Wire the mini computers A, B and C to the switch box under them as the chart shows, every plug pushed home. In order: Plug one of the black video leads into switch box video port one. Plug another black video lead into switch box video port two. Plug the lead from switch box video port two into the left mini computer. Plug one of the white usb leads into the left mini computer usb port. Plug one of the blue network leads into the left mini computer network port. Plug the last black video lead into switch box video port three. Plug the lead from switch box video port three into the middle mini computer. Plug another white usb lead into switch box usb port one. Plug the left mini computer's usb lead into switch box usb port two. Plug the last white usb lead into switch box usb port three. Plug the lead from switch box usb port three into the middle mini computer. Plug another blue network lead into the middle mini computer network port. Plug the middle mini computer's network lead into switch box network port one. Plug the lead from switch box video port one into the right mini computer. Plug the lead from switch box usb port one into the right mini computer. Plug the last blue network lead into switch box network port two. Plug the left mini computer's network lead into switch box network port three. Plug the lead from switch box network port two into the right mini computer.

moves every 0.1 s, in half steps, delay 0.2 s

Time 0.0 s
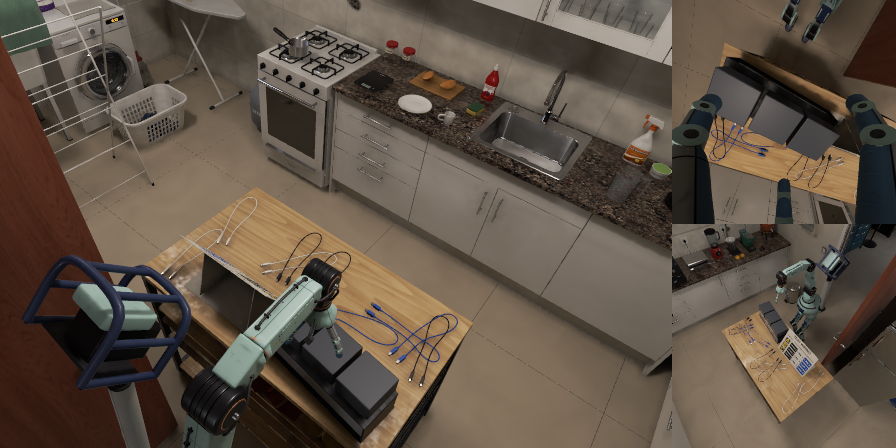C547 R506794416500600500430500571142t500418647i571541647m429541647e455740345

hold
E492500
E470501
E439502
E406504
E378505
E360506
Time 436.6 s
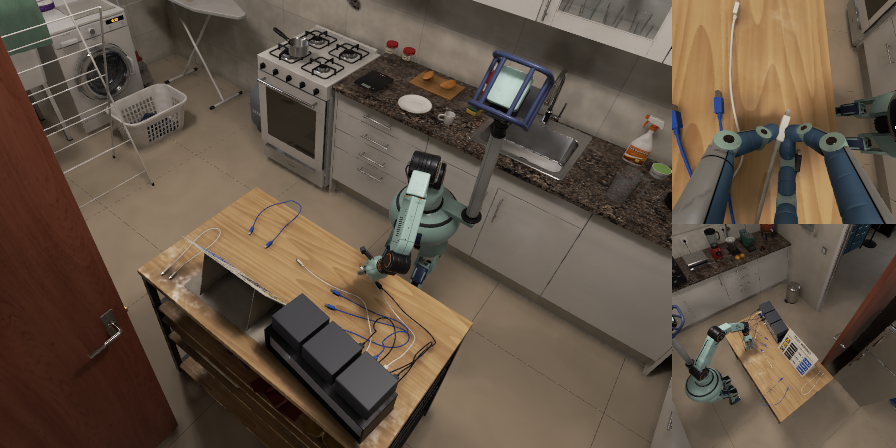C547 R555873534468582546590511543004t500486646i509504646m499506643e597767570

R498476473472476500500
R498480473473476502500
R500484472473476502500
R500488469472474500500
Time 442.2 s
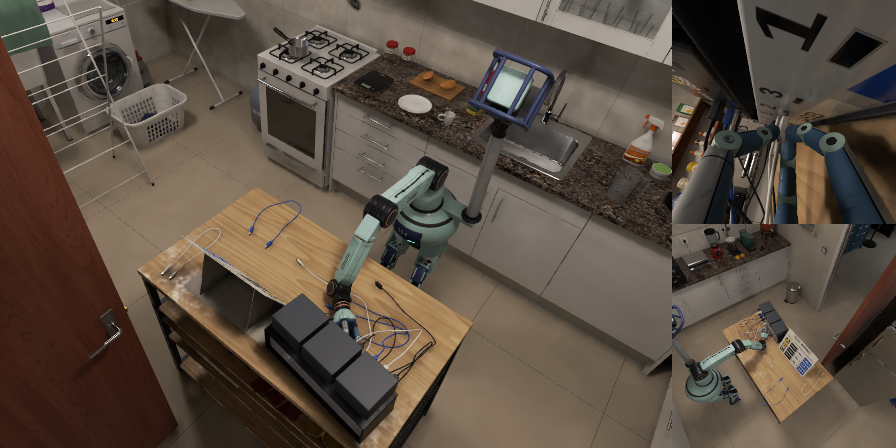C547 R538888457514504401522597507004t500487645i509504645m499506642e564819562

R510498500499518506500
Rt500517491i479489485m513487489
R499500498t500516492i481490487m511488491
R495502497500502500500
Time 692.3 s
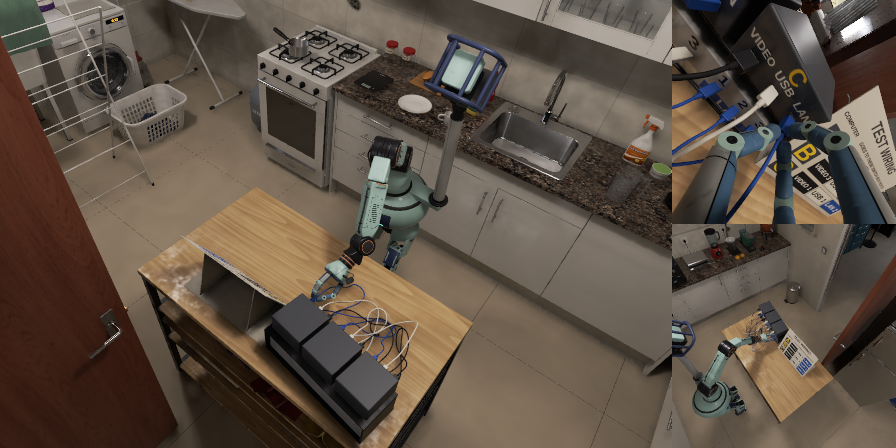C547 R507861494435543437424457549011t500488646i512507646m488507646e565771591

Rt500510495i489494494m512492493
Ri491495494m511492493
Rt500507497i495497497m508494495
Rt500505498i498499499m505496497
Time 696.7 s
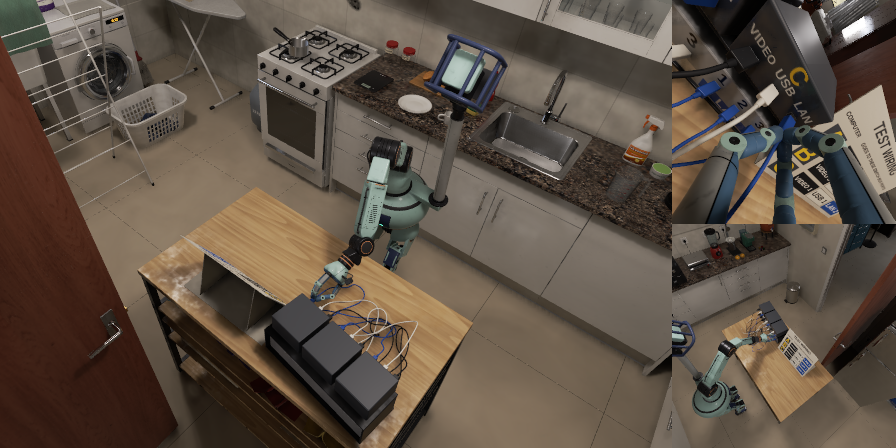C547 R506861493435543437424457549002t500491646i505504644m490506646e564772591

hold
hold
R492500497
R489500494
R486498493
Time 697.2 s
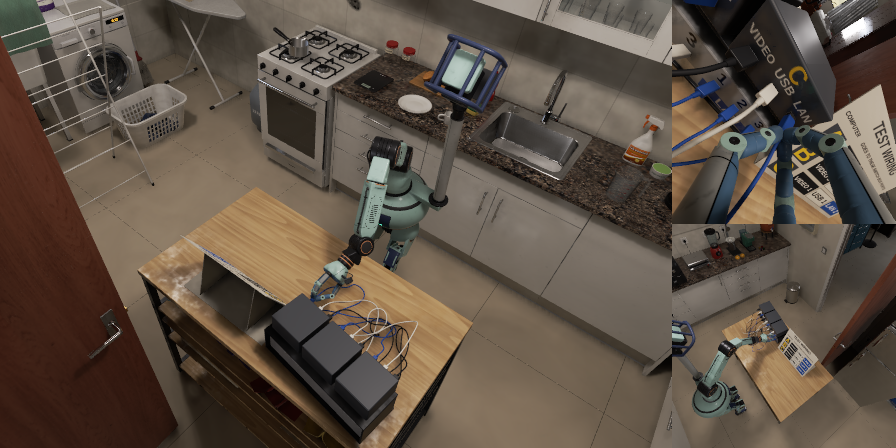C547 R506861494435543437424457549002t500491646i505504644m491506646e564772591

R484498490
R481498487
R480500486
R478500484
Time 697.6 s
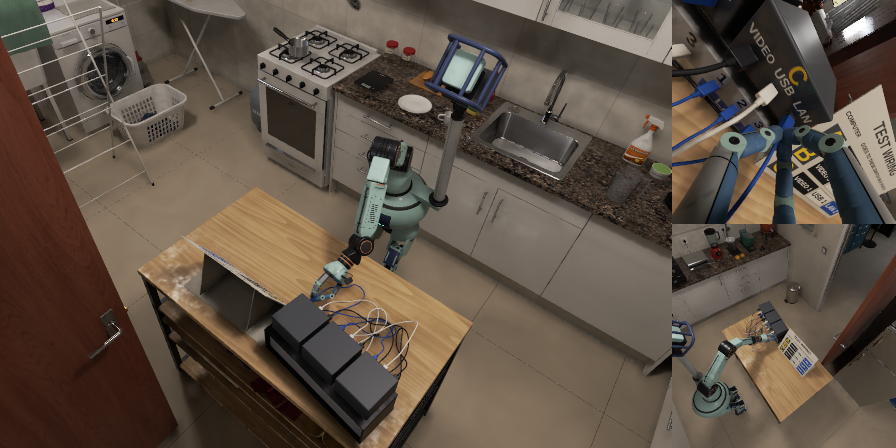C547 R506861494436544437424457549002t500490646i505503644m491506646e564772591

hold
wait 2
R480498483
R482496482
hold
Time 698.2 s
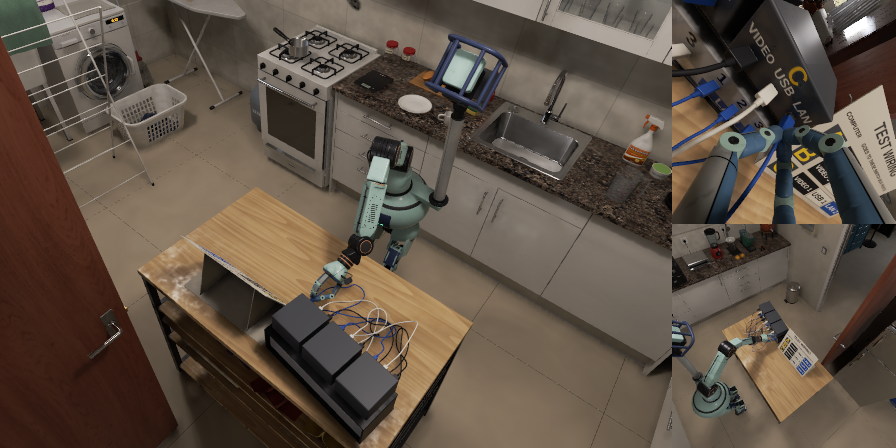C547 R506861493436544437424457548002t500490646i505503644m490506646e564772591

R485500486
R485498486
R485498486
hold
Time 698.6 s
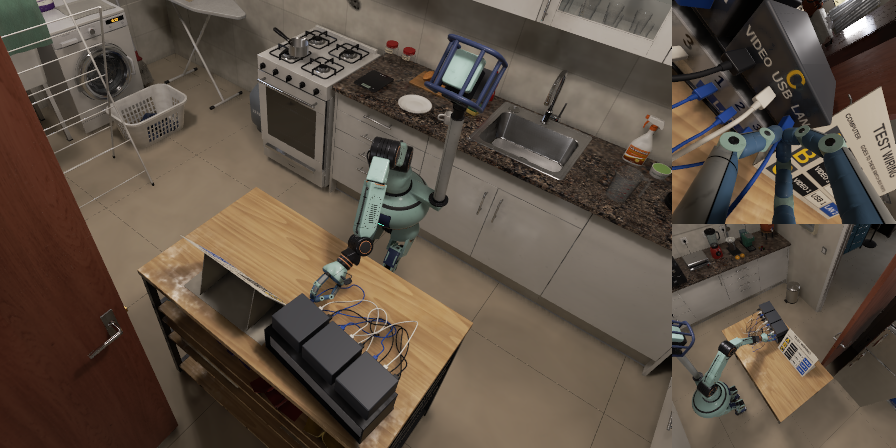C547 R505861492436544438424457549003t500490646i505503644m490505646e564772591

hold
R492500494
R497500500
R503502503
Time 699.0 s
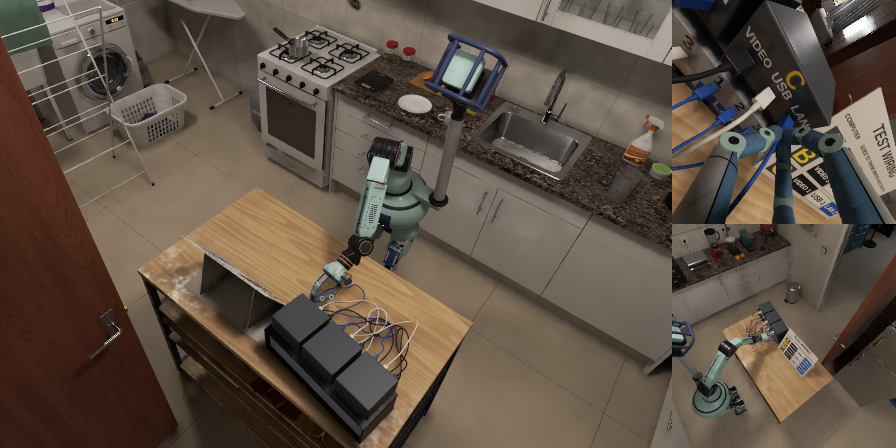C547 R505861492435544438424457549003t500490646i505503644m490505646e564772591

R504500505
hold
R501500504t500505498i498498499
Rt500506497i496497498m507495496
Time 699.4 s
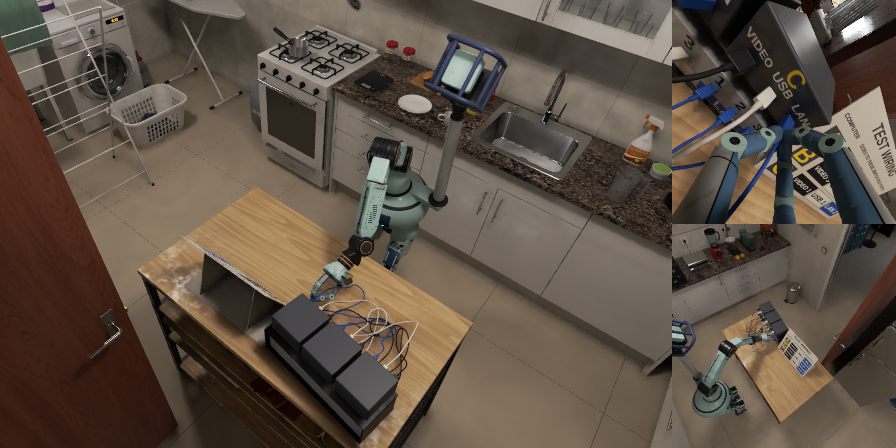C547 R506861493435543437424457549001t500491646i505503644m491506646e564772591

Rt500507496i495497497m508494495
R501500502t500508496i494496496m509494494
Rt500507497i496497497m507495495
R500500500t500498499i503502500m500499498
Rt500489500i512507502m491504500
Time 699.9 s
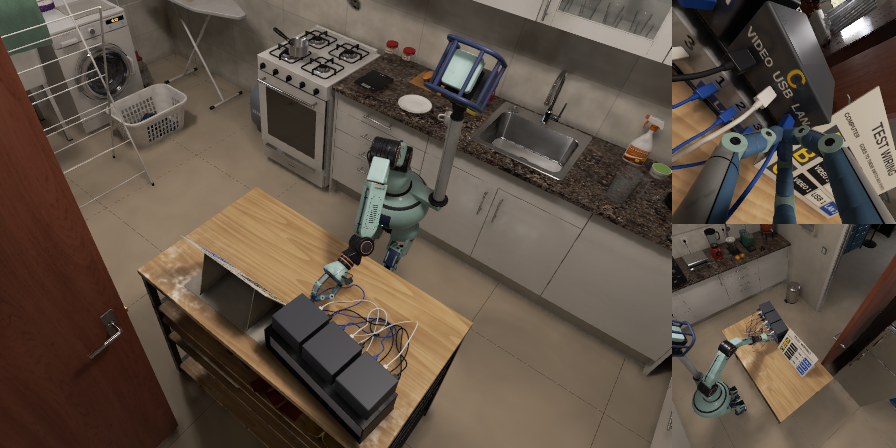C547 R506861493435543437424457549000t500491646i505503643m493506645e564772591

Rt500485501i515509503m487506501
R501496502t500487501m487506502
R503490503t500494501m493504502
R507484508
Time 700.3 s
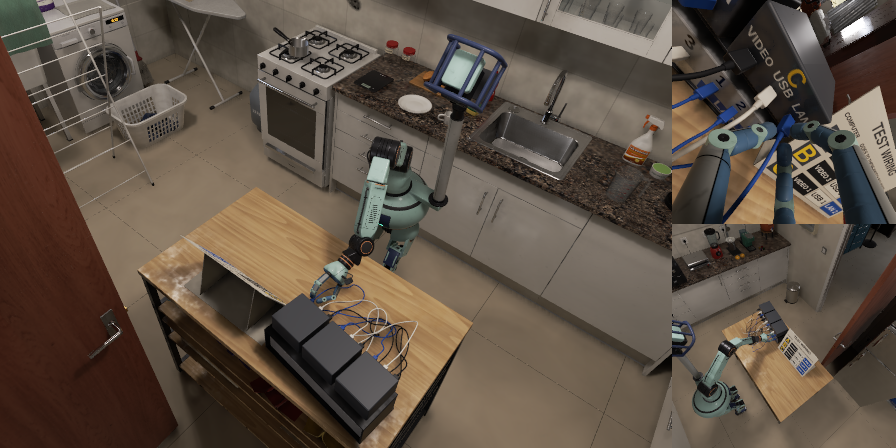C547 R506861493435543437424457549024t500479646i516510646m484510646e564772591

R513472515
R517460520
R521452527
R521454527
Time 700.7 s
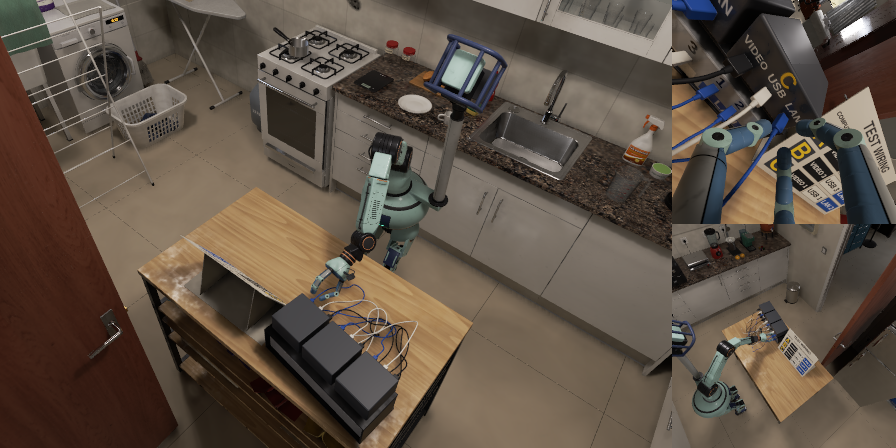C547 R508856495435543437424457549033t500476647i520512646m479512647e565769593

R520462523
R513474515
R505488506
hold
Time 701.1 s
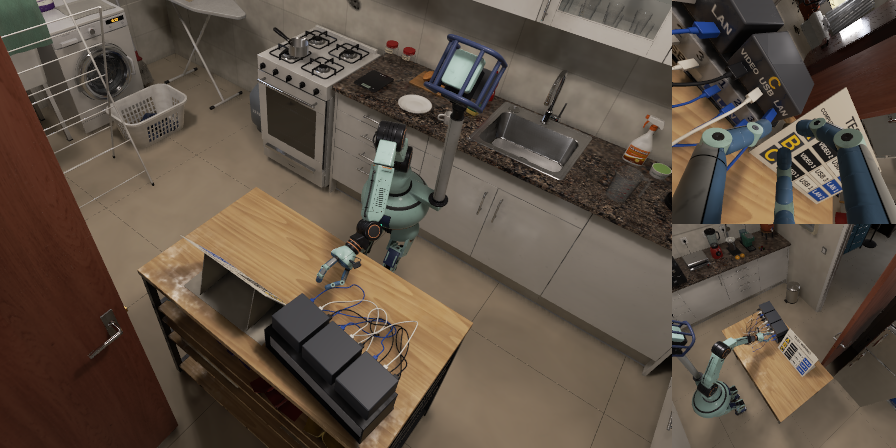C547 R512847501435543437424457549033t500476647i521512646m479512647e569761601

hold
R505486515t500490500i509505500m491505500
R507470536498498501500t500485500i514508500m487507500
R503460558497496500500
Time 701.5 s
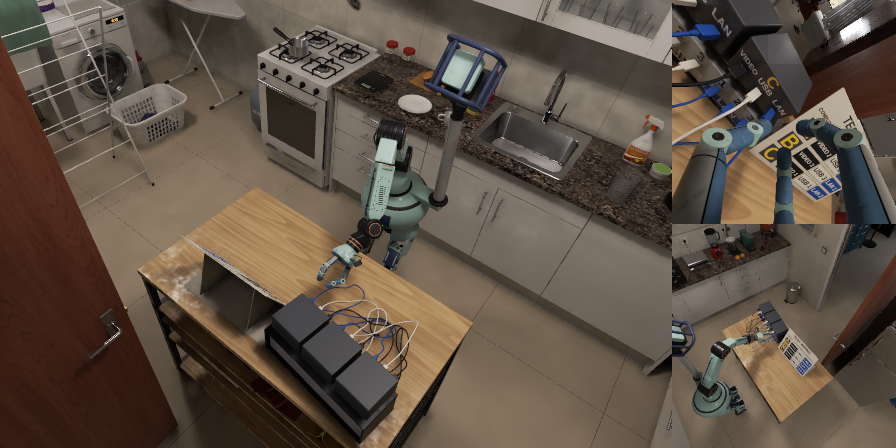C547 R513846501435543437424457549033t500475647i521512646m479513647e569759602

R492458573499494498500
R483460581499494498500
R478462582497496497500
R475464582
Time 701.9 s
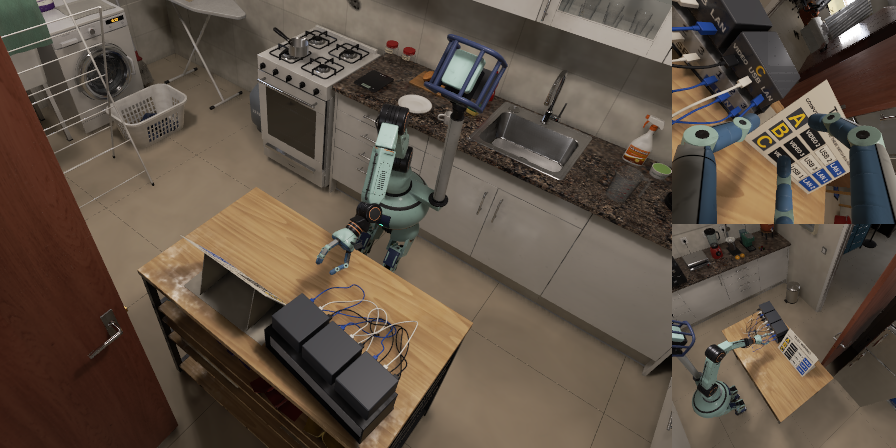C547 R512837515437542434422458547062t500461647i534520647m467519647e571751613

R474466583500498497500
R471468583
R470466584
R470468581503504500500
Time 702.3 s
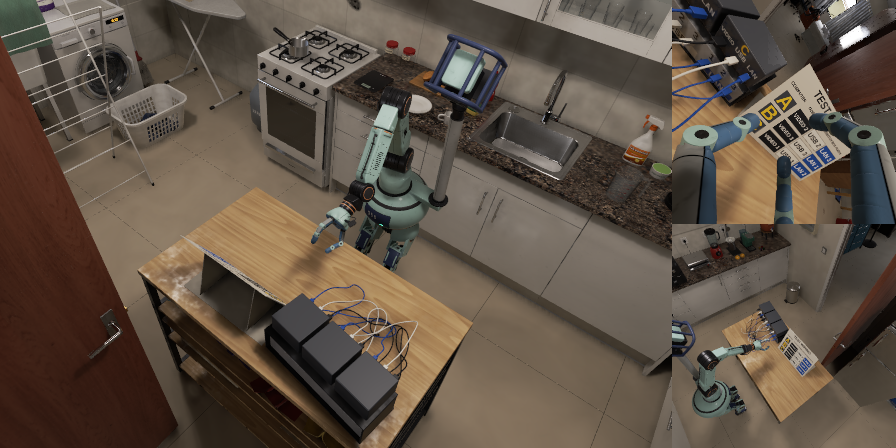C547 R507829532440542432420460546063t500461647i534520647m466519647e573743629

R470470579504506502500
R470474573504506505500
R474476565503506503500
R479482552504506502500
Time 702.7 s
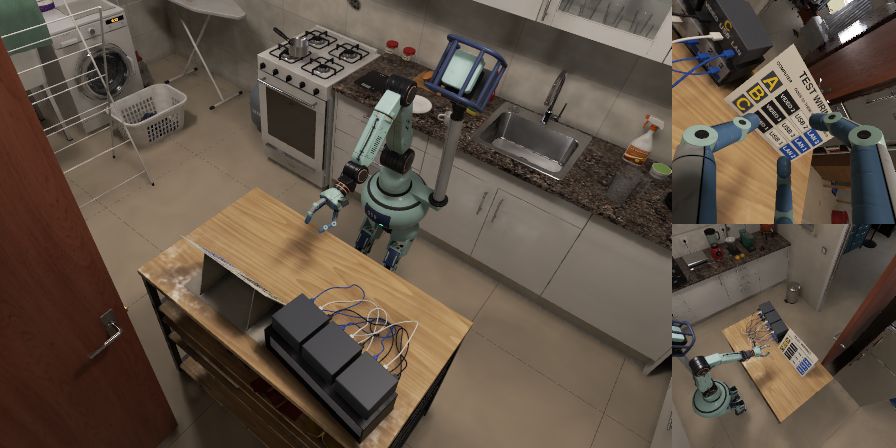C547 R501822550438543434422459547063t500461647i534520647m466519647e578739643

R484488537504506502500
R492492518501504502500
R497498505
hold
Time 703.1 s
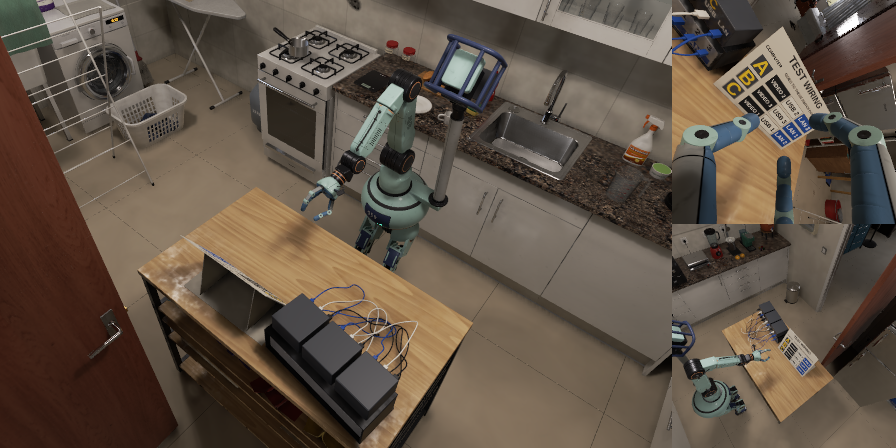C547 R497819560435543437424457548063t500461647i534520647m466519647e583737650

hold
hold
hold
hold
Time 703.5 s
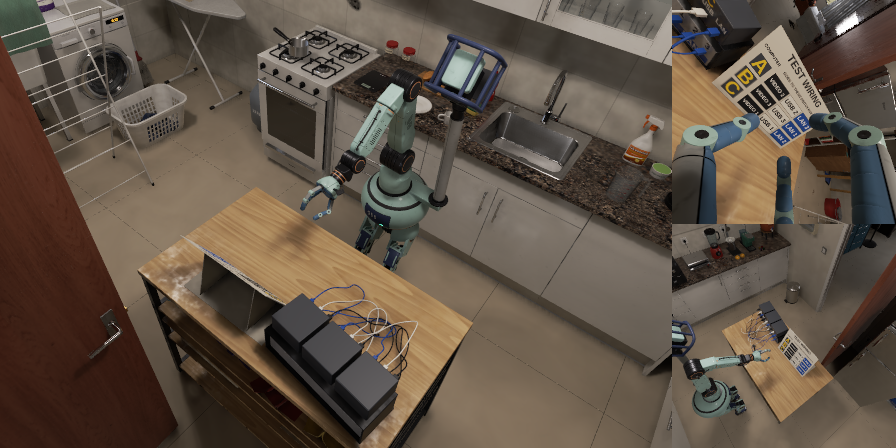C547 R497819560435543437424457549063t500461647i534520647m466519647e583737650

hold
hold
hold
hold
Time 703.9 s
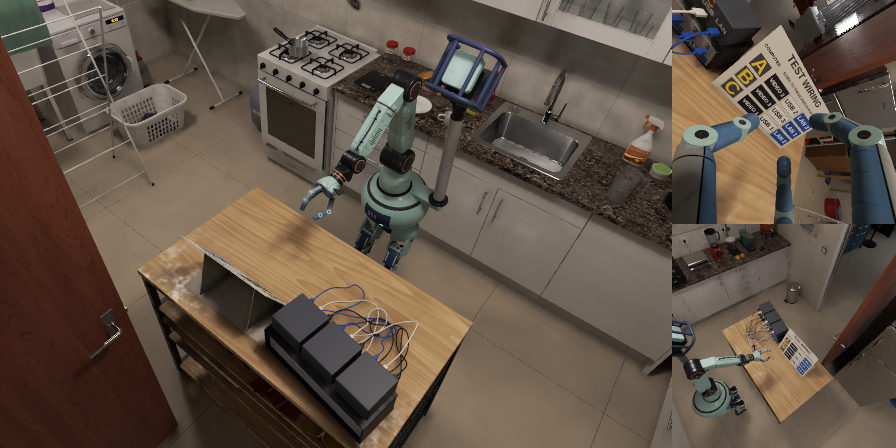C547 R497819560435543437424457549063t500461647i534520647m466519647e583737650

done
